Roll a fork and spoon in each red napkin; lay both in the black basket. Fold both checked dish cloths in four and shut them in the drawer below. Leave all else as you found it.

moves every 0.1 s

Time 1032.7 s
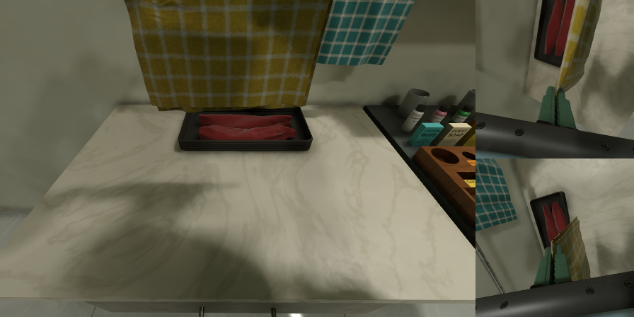C546 R532510333500589546499546411003e594498281 L475510333500588547500547412003e413499279 E500545

R500533506494500500500 L500534507493500500500
R500541509492500500500 L500541510492500500500
R500540509492500500500 L500540509492500500500
R500539507493500500500e502517509 L500539507492500500500
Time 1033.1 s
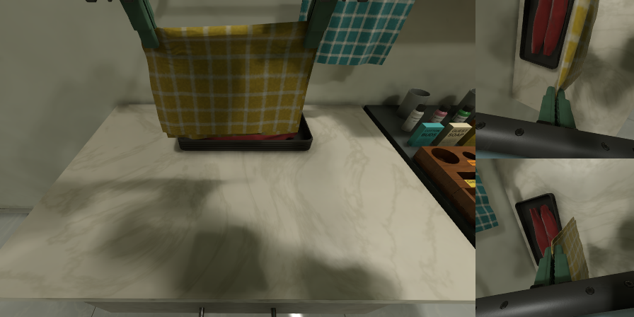C546 R532528337500593536499536407003e596506285 L475528337500593536500536407003e412507284 E500545

R500539506493500500500e502516508 L500540507492500500500
R500539507494500500500e502518508 L500539507494500500500
R501540507495500500500e503520508 L500540507495500500500
R500540507495500500500e502519507 L500540507495500500500
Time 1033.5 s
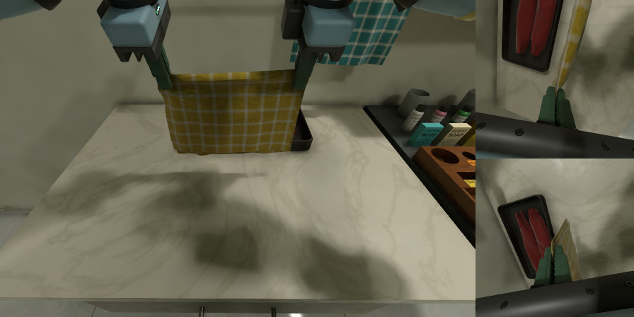C546 R532545340500596528500528404003e597514289 L475546340500596527500527404003e411515287 E500545

R500538505495500500500 L500539506496500500500
R500534498 L500535499497500500500
R501529489 L499529489
R500527479 L499526479501500500500
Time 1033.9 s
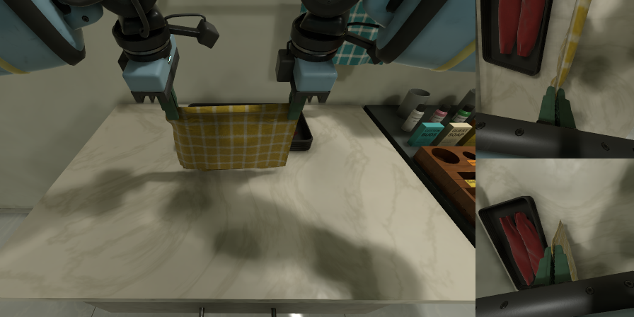C546 R532559337500597524500524403003e599521290 L475560337500597524500524403003e409523289 E500545

R500526473501500500500 L499526472e484507494
R500526470 L499526470e485507494
R500526470501500500500 L500526470500500500500
R500526470 L500527470500500500500
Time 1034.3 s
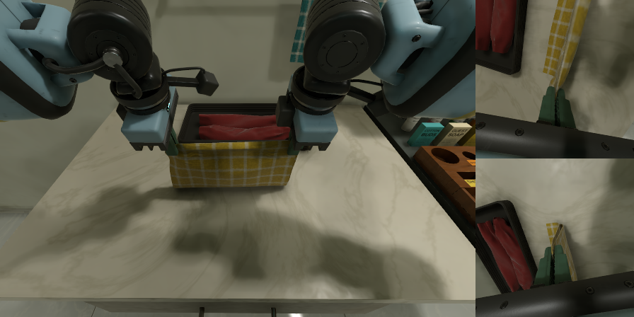C546 R532571324500597526500526403003e605526289 L475572324500597526500526403003e403527287 E500545

R500526470e509506497 L499526470501500500500
R500526471501500500500e507508498 L499526471
R500524473e505509499 L500525473501500500500
R501524474501500500500 L500525474501500500500
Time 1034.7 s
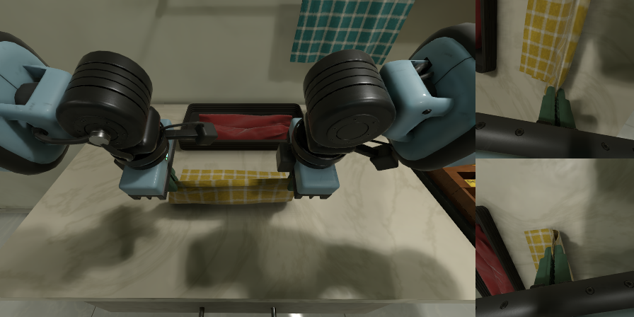C546 R532582312500596528500528404003e608530288 L475583312500596528500528404003e399532285 E500545

R500523474 L499523474501500500500
R500524473501500500500 L499524474501500500500
R500523475 L499523475501500500500
R500519479501500500500 L500519479501500500500
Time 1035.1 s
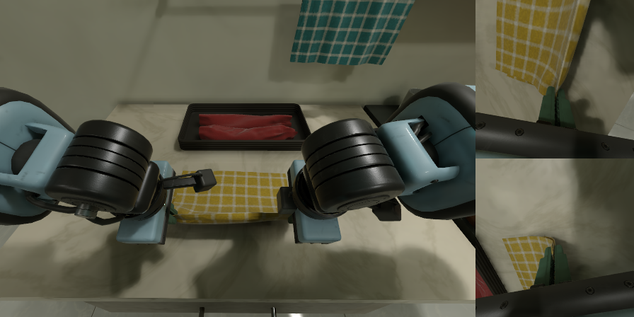C546 R532592301500596529500529404003e609535289 L475593301500596529500529404003e397537285 E500545

R500515484 L500515484
R500513486 L500513486
R500512486501500500500 L500512486501500500500
R500512486 L499512487e502504501
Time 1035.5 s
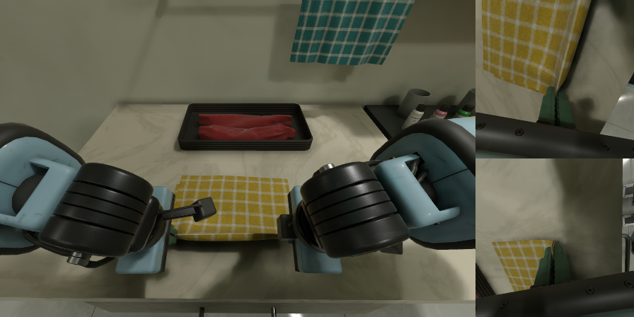C546 R532598294500595531499531405003e608538290 L475598294500595531500531405003e398540286 E500545

R500511488 L499511487
R500507493 L500507492
hold
hold
hold
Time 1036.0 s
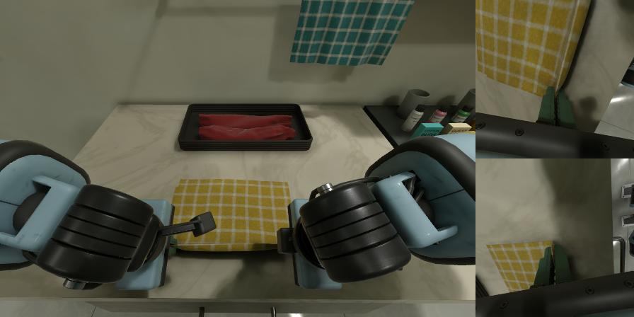C546 R532600292500595531500531405004e607541290 L475601292500595531500531405004e399542287 E500545

R500500500500500500505 L500500500500500500505
R500499499500500500512 L500500499500500500512
hold
R500499499500500500503 L500499499499500500503
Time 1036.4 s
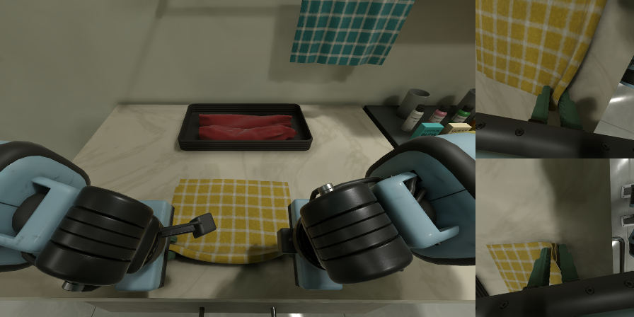C546 R532600291500595531500531405016e607540290 L475601291500595531500531405016e399542287 E500545

R500499496497500500500 L500498497497500500500
R500498493495500500503 L500498494495500500503
R500499492493500500500 L500498492493500500500
R500499491492500500500 L500498491492500500500
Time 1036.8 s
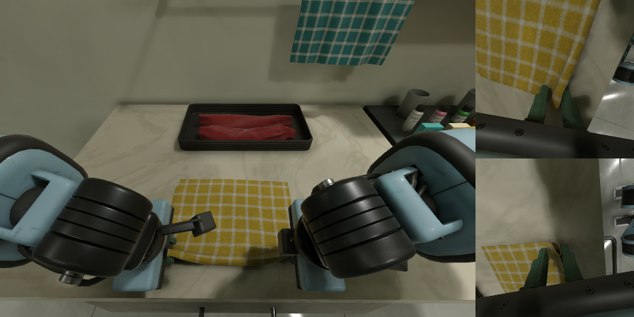C546 R532600289500597524500524403022e608540290 L475600289500597524500524403022e398541286 E500545

R500496488490500500500e502496499 L500496488490500500500
R500491487488500500503e502492498 L500492486488500500503
R500484492490500500500e501492498 L500484491491500500500
R500479498494500500500e503489498 L500479498494500500500
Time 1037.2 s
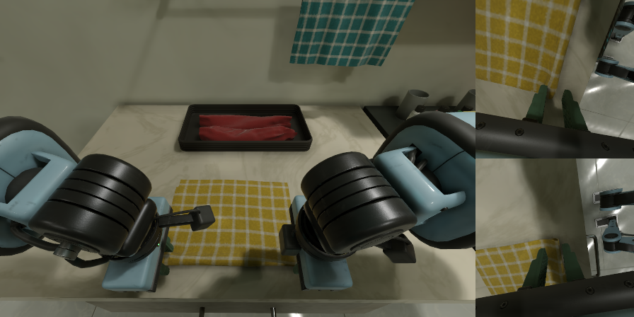C546 R531596284500600509499509400025e608538290 L475596284500599510500510401025e398540286 E500545

R501477500495499500500 L500477500495500500500
R503475502496500500506 L498475502496500500505
R516477508499500500500 L491477508499500501500
R529479514503500500505 L483479514502500501505
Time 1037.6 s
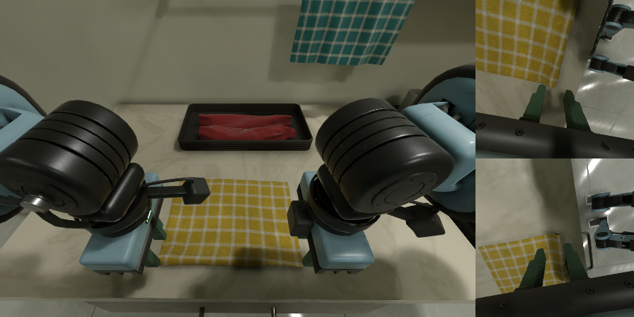C546 R535585286500600505500505400031e612533287 L473586286500600505500505400030e396534284 E500545

R536480516505500499500 L480480516504500500500e480489483
R537480516505500499504e533493473 L479479517505500500505
R536479516504500500500 L479479517505500500500
R534480515504500500500 L480481516504500500500
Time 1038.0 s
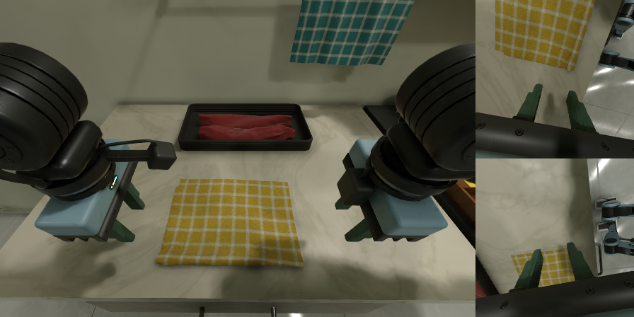C546 R550576293500599512500512401040e627531275 L464577293500599512500512401040e388530277 E500545

R522489509 L488489510502500500500
L496496503
R500500501
hold
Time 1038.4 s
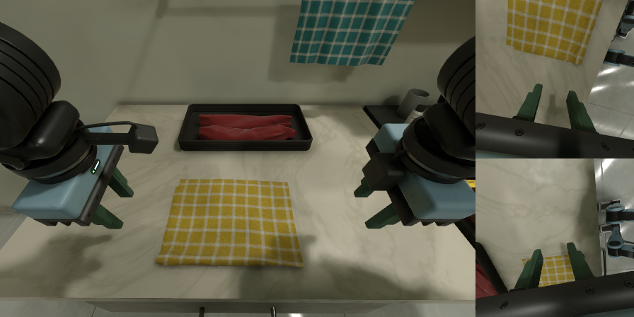C546 R556573295500599514500514401040e631531271 L461574296500599514500514401040e385530274 E500545

L500500500 E498498
E484482
E459452
E431420
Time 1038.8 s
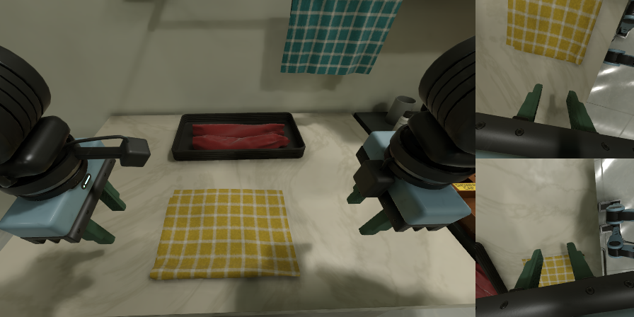C542 R552574298499599514506514401040e628532278 L457575292499599514506514401040e383531266 E497541

E412397
E408393
E421408
E449440
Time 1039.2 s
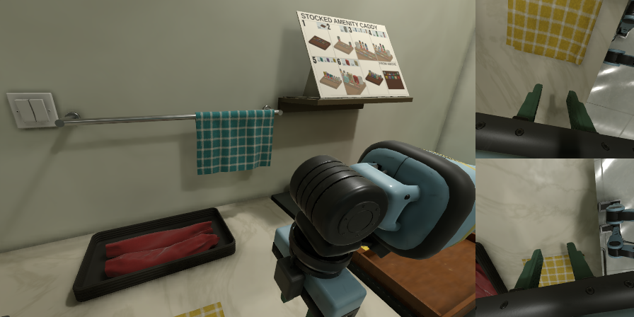C517 R524583308494599512543514411040e602540319 L438584268494599512542514410040e379539216 E475516

hold
hold
hold
hold
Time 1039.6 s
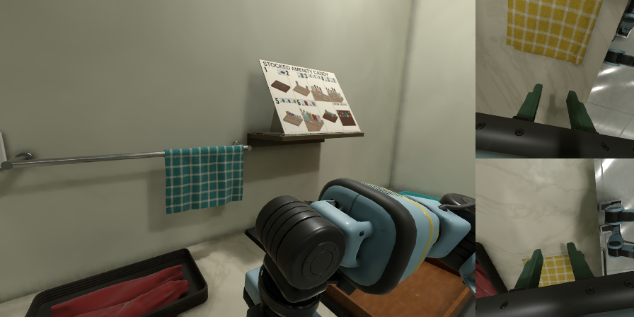C511 R517585310493599512551514415040e593542327 L435586261493599512550514415040e381541205 E470510

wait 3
B501498500
B503494500
B504489500
B506485500
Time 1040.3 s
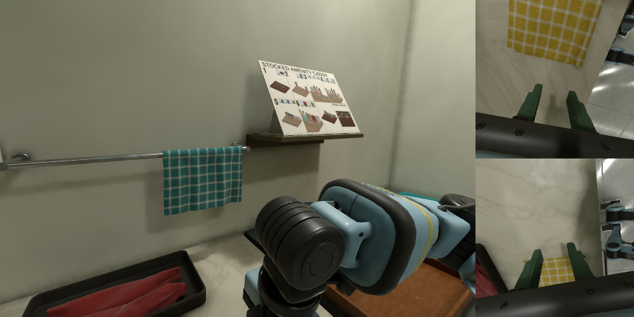C511 R517585310493599512551514415040e594542327 L435586261493599512550514415040e381541205 E470510

B508481500
B509477499
B510474499
B511471499
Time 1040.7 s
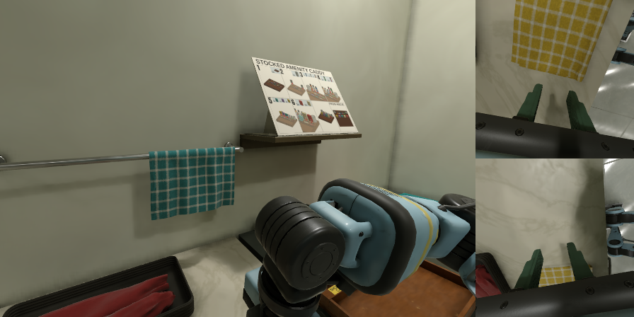C511 R517585310493599512551514415040e593542327 L435586261493599512550514415040e381541205 E470510

B513468500
B514466500
B514464500
B514463499
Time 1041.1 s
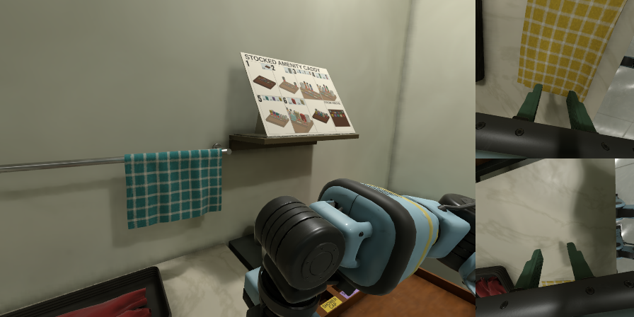C511 R517585310493599512551514415040e594542327 L435586261493599512550514415040e381541204 E470510

B515462499
B515463499
B515463499
B514464500
